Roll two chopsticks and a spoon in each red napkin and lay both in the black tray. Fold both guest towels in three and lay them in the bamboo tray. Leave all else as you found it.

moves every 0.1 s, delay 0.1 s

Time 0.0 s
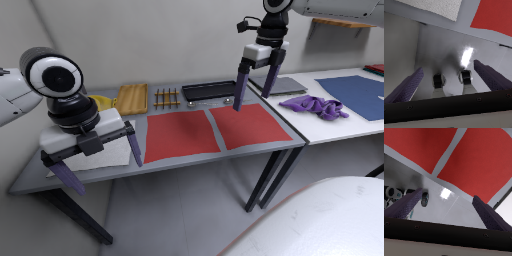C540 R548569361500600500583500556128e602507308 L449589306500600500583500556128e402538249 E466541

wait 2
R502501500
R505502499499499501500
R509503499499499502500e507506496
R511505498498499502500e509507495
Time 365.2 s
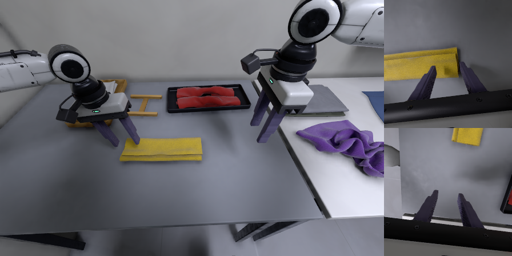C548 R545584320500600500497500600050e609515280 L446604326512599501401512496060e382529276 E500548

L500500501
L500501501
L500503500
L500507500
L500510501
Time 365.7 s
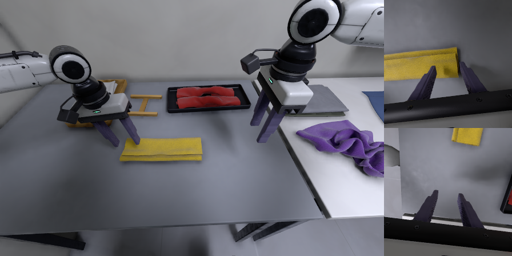C548 R545584320500600500497500600050e609515281 L446605326512599501401512496060e382529277 E500548

L500512501e501501501
Re499496499 L499513501
L500512502
L500512501
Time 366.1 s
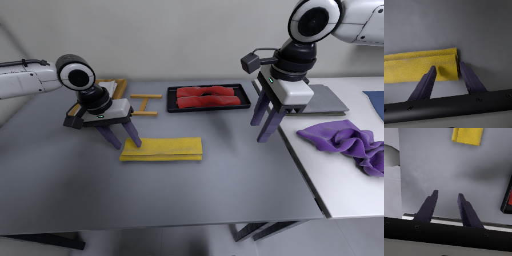C548 R545584320500600500497500600050e609514280 L446610327512599501401512496060e382530277 E500548

L500511500
L499508500
L499506500
L500505500
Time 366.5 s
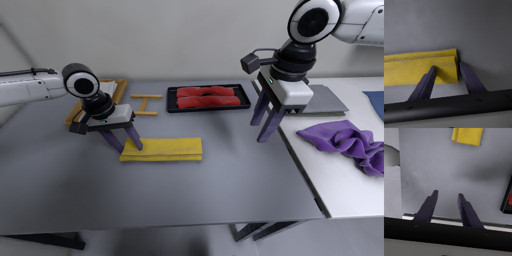C548 R545584320500600500497500600050e609513280 L446614327512599501401512496060e383532278 E500548

hold
L500503500
hold
hold
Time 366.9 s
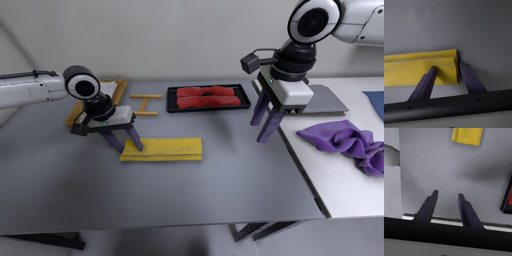C548 R545584320500600500497500600050e609513280 L446615327513599501401513496060e383532278 E500548

L500502500500500499497
L500501500500500498500
L500502500500500497500
L500502500500500496500
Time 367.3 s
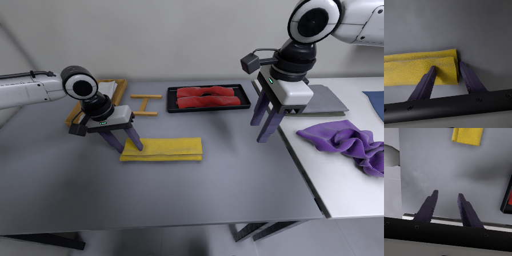C548 R545584320500600500497500600050e609513280 L446615327515599501401515496057e381533277 E500548

L500502500500500495497
L500502500500500494500
L500503500500501494497
L500503500500500495500
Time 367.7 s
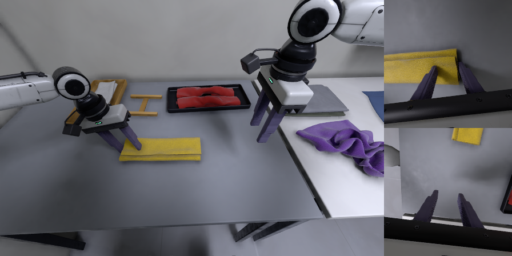C548 R545584320500600500497500600050e609513280 L446614327522598501402522496051e380534275 E500548

L502504500500500497497
hold
L503504500500500498497
hold
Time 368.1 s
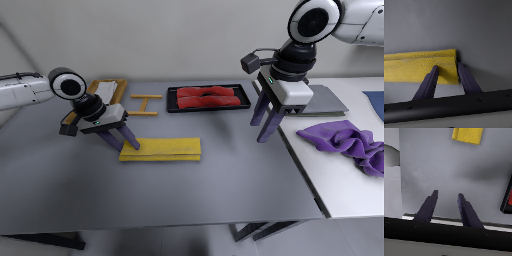C548 R545584320500600500497500600050e609513280 L446614327524597501403524496046e378534273 E500548

L502504500500500498497
hold
L502504500500500499497
hold
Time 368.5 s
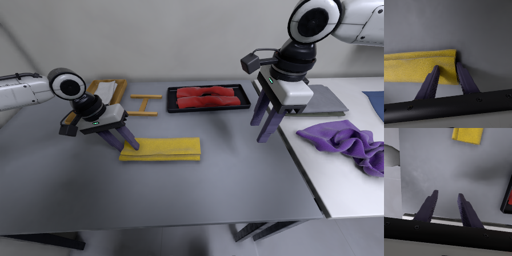C548 R545584320500600500497500600050e609513280 L446614327525597501403525496040e378535273 E500548

L502503500500501499497
hold
L502503500501500499497
hold
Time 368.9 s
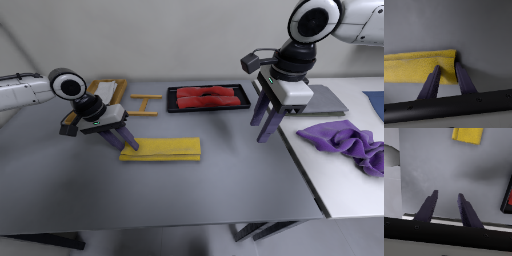C548 R545584320500600500497500600050e609513280 L446614327525597502403525496035e378535273 E500548

L501503500500500499497
hold
L500502500500500499497
hold
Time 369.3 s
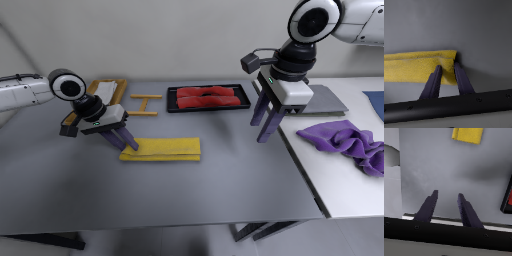C548 R545584320500600500497500600050e609513280 L446615327525597502403526496029e378535273 E500548

L500502500500500500497
hold
L500502500500500500497
hold
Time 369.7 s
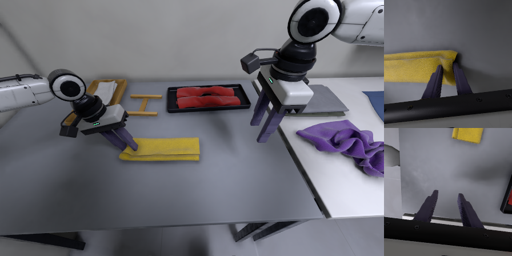C548 R545584320500600500497500600050e609513280 L446615327526597502403526497024e378535273 E500548

L499502499500500500497
hold
L499502499499500501497
hold
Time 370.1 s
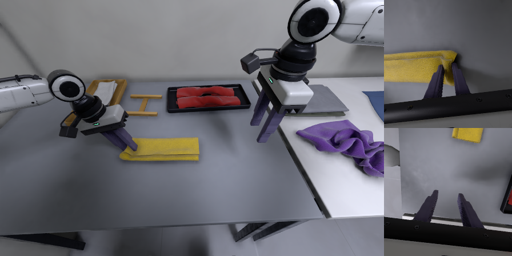C548 R545584320500600500497500600050e609513280 L446615327526596502404526497019e378535273 E500548

L499502500500500500497
hold
L499502499500500501497
hold
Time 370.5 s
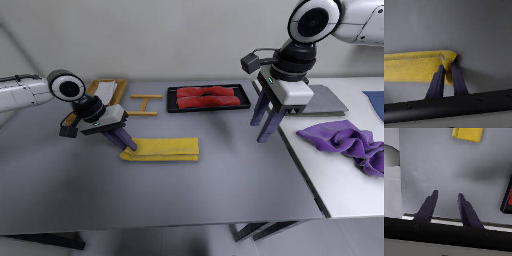C548 R545584320500600500497500600050e609513280 L446615327526596502404526497016e378535273 E500548

hold
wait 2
L499501499499500500500
L500498499
L500494500
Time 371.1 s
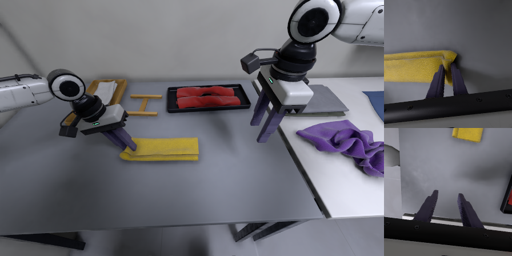C548 R545584320500600500497500600050e609513280 L446614327526596502404526497016e378535273 E500548

L501490500500500501497
L503485501
L504481501500500500500
L504479501
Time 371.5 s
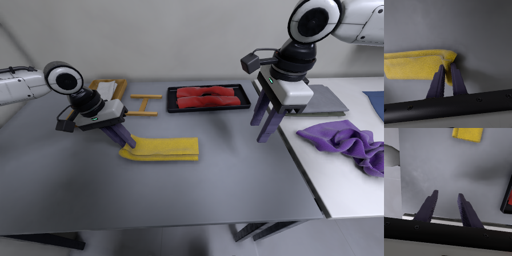C548 R545584320500600500497500600050e609513280 L447609327525597502403526497016e378533273 E500548

L505478501e502490502
L506476501500500500497e503487502
L506476501
L506478500
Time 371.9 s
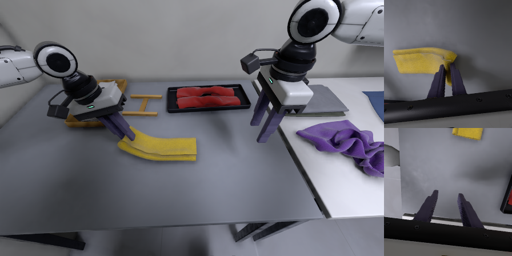C548 R545583320500600500497500600050e609513280 L449599328526597502403526496013e379529273 E500548

L505481501
L503487501
L502493500
L502497500
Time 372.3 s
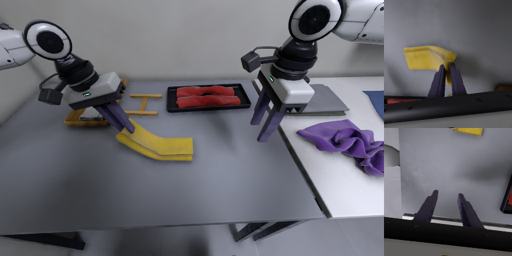C548 R545583320500600500497500600050e609513280 L451591328525597502403526496013e380526274 E500548

L501499500
hold
hold
Re500496501 L501497500e500495501
L502493500500499500500e502493502
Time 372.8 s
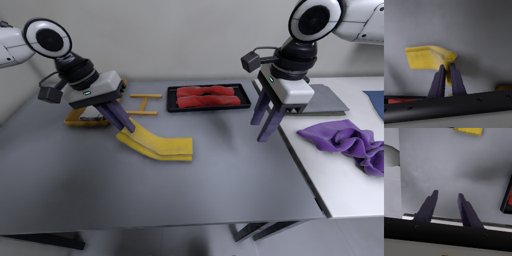C548 R545583320500600500497500600050e609513280 L452591328526597501403526497013e380525275 E500548

L505488500500498501500e505491504
L508482500499498501500
L510476501499498501500
L510473502499497502500
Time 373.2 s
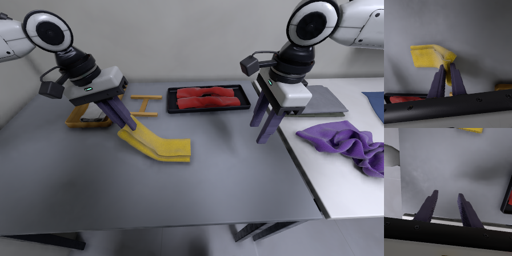C548 R545585320500600500497500600050e609514280 L454587328525597501403525494013e382523276 E500548

L510473501499497502500
L511472501499497502500
L510472502500497502500
L508473503500497502500e512483505
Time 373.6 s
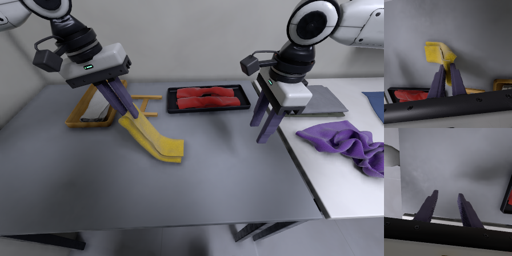C548 R545584320500600500497500600050e609514280 L459573329522598501403522489013e388516280 E500548

L506473504500496502500
L505473505501496502500
L502474507502495502500
L499475509503494502500
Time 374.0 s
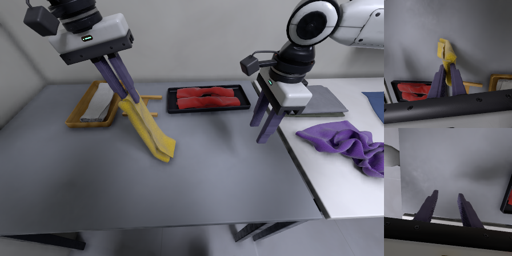C548 R545585320500600500497500600050e609514280 L461563330519598503403519485013e392511281 E500548

L494477511503491501500
L490479513504488501500
L486480515505487501500e499489493
L484482517506487500500e497490492
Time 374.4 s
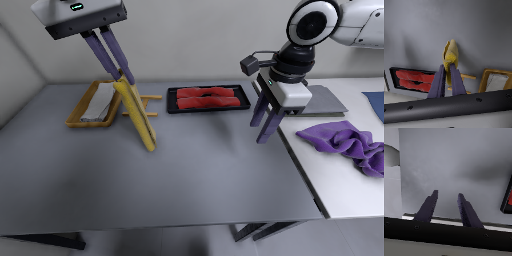C548 R545585320500600500497500600050e609514280 L459552335516598510406518473013e394507281 E500548

L481486519506486499500e494494492
L479489520506485498500
L477492520507485498500
L476494521508486498500
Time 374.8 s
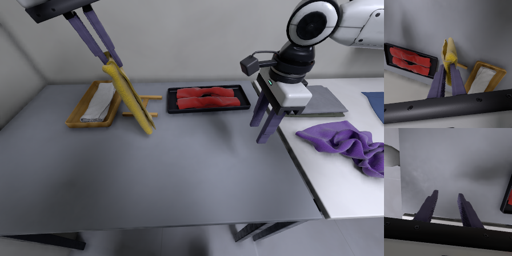C548 R545585320500600500497500600050e609514280 L450546344513596523415523453013e390504276 E500548

L476494521508486497500
L476493521508485497500
L476493521508485498500
L476494521508486498500
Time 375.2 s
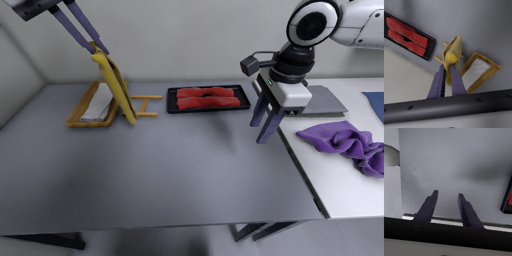C548 R545585320500600500497500600050e609514280 L439543354511592537428533439013e387506273 E500548

L475494521508486497500e493501492
L475494521508486496497e494500493
L475495523508486496500
L476497525508486496500
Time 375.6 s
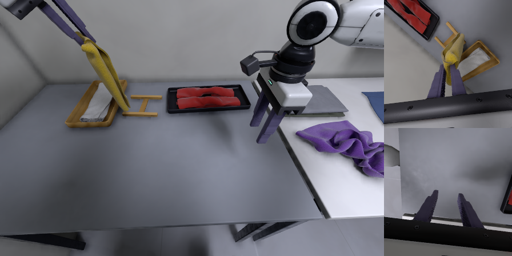C548 R545584320500600500497500600050e609514280 L428540363506587550445544429013e384506271 E500548

L476500528508486495500
L476501529508487494500
L476501530509487493500
L476501530509487493500
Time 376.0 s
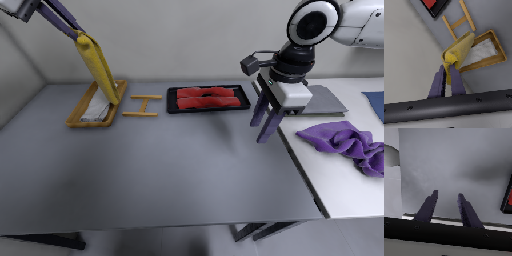C548 R545585320500600500497500600050e609514280 L418540374502581559461555426012e383509271 E500548

L476501530509488493500e500504503
L477501530509488494500
L477500530509487494500
L478501529508488493500
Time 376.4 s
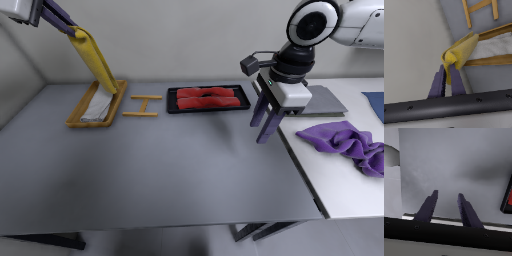C548 R545585320500600500497500600050e609514280 L407541389497572570484568429012e384512274 E500548

L480501528508489494500
L484502526507490496500
L490503524507492498500
L493503523506494499500
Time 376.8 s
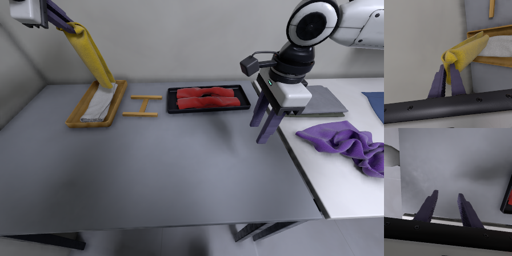C548 R545585320500600500497500600050e609514280 L398542401491565576501576435012e388515279 E500548

L494504522505495499500
L495503521506494499500
L495504521506494500500
L495504521505495500500
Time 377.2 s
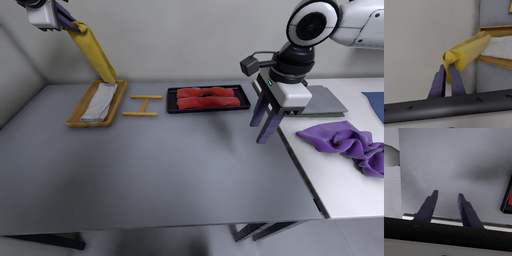C548 R545585320500600500497500600050e609514280 L396543409486559579507580441012e392517283 E500548

L495503519505495499500
L496502516504496499500e514502510
L497502511503497500500e511500507
L498501507502498500500
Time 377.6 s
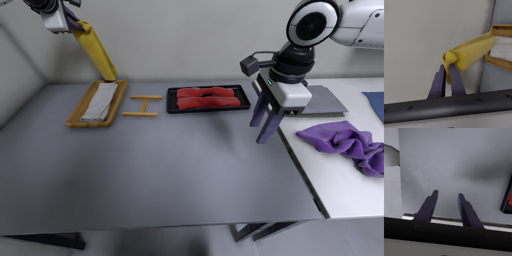C548 R545585320500600500497500600050e609514280 L394545418481554582512584447012e399519289 E500548

hold
L500499501
hold
L500500500
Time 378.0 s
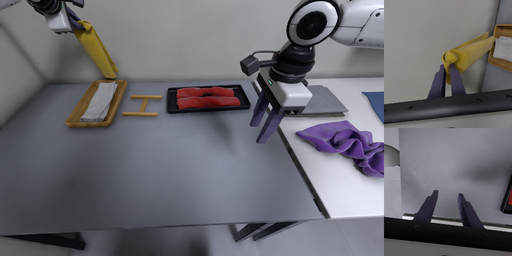C548 R545585320500600500497500600050e609514280 L394545420479553582513585449012e401519290 E500548

hold
hold
hold
hold
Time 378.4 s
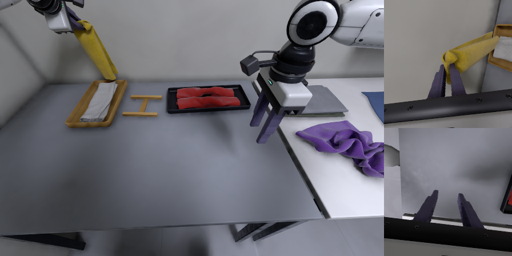C548 R545585320500600500497500600050e609514280 L394545420479553582513585448012e401519290 E500548

hold
hold
hold
hold
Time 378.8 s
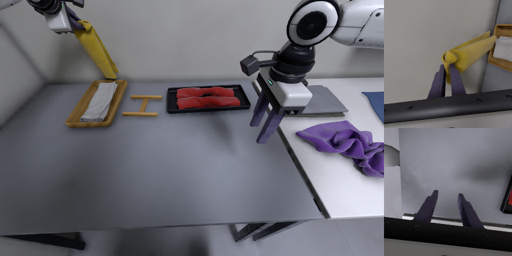C548 R545585320500600500497500600050e609514280 L394545420479553582513585448012e401519290 E500548

hold
hold
hold
hold
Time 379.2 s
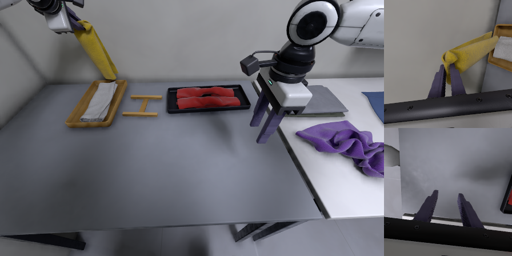C548 R545585320500600500497500600050e609514280 L394545420479553582513585448012e401519290 E500548

hold
hold
hold
hold
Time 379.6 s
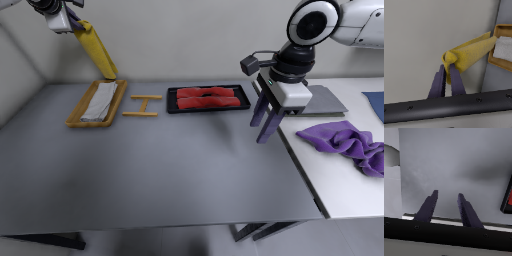C548 R545585320500600500497500600050e609514280 L394545420479553582513585448012e401519290 E500548

hold
hold
hold
hold
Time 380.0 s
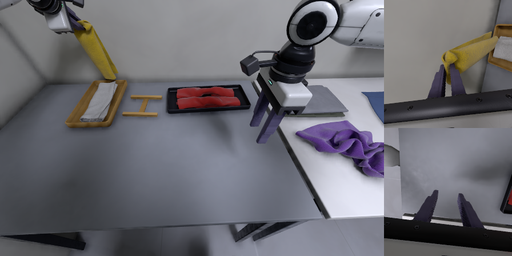C548 R545585320500600500497500600050e609514280 L394545420479553582513585448012e401519290 E500548

hold
hold
L500501500501499500500
L500502500501497500500
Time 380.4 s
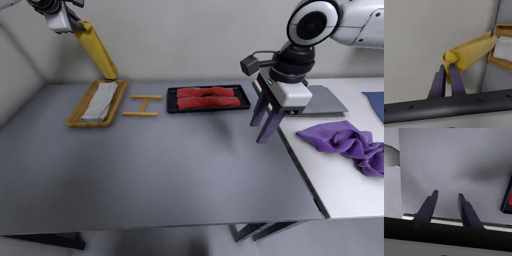C548 R545585320500600500497500600050e609514280 L394545420479553582513585449012e401519290 E500548

L500504500501495500500
L501505500501493500500
L501507500500492500500
L501509499500492500500
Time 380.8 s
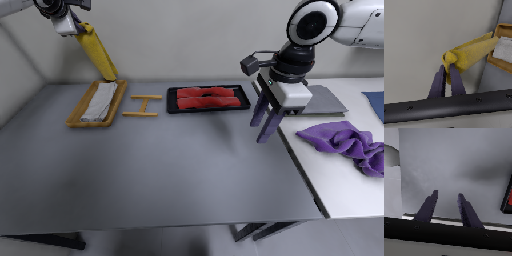C548 R545585320500600500497500600050e609514280 L394547420472552581517586451012e402519291 E500548

L500510499499493500500
L500510498499495499500
L500510497498498499500
L500511496497500499500
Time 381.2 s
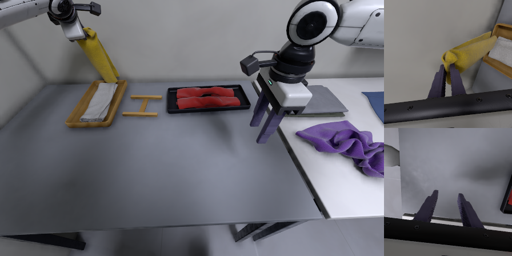C548 R545585320500600500497500600050e609514280 L394552419466554577522584451012e405520293 E500548

L500511494497500499500
L500510492498501499500
L500510490498501499500
L500510489498501499500
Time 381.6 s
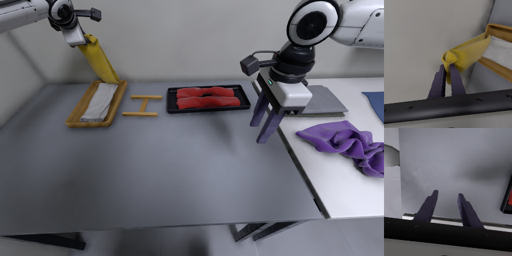C548 R545585320500600500497500600050e609514280 L394557415467557575522582448012e401521291 E500548

L501510489498502499500
L501510489498502498500
L500510489497502499500
L500510489497502499500
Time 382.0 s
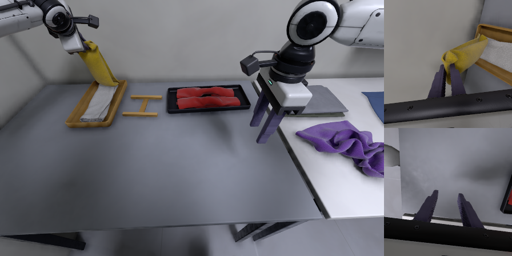C548 R545585320500600500497500600050e609514280 L394561411470559575522581445012e397521288 E500548

L501510489497502499500e490498491
L501511489497502499500
L500510489497502499500
L500512489497503499500
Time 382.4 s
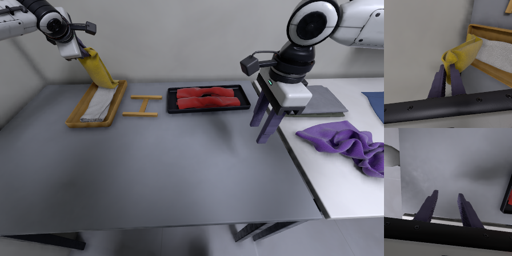C548 R545585320500600500497500600050e609514280 L394566406473563573521578441012e391521284 E500548

L500511489497503499500
L501511489497503499500
L501511489497503499500
L500511489497503499500
